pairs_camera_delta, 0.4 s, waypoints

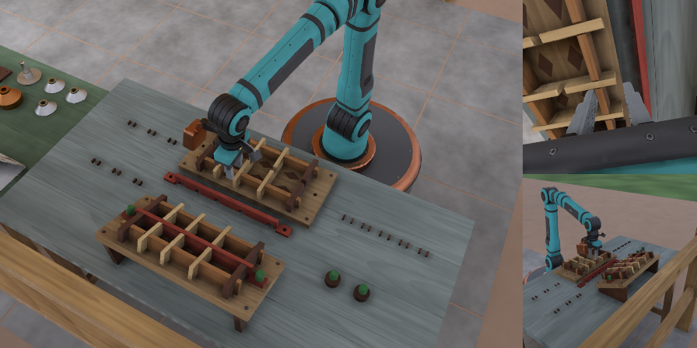R -76 -14 1333, 1 58 81, -48 72 -51, 37. Camera 1175, 0 -59 -81

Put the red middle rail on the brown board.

position x=-27 y=+71 z=+12 rotation rx=-0.1 ry=+0.0 rz=+0.0
